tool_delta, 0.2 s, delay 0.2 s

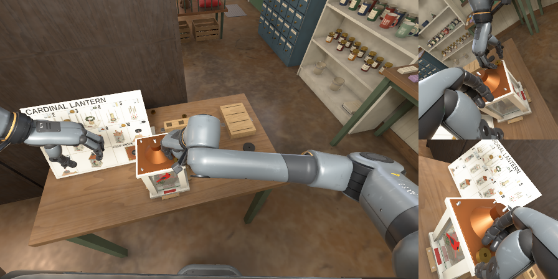R -102 526 324, 1 100 0, -77 1 63, 29, tips 17 23 124, 26 69 125, 6 69 124, -13 41 61. L -324 431 266, -1 100 0, -87 -1 -48, 45, tips 17 -16 123, 26 -77 125, 6 -77 125, -13 -40 66. Base. Head 1 53. Camera 1599, 0 80 60, 100 0 0

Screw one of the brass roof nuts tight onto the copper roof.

R499500499500501405501t500499500i500500500m500500500r500499505 L500500500t500500500i501500500m500500500r500500500 B500500500
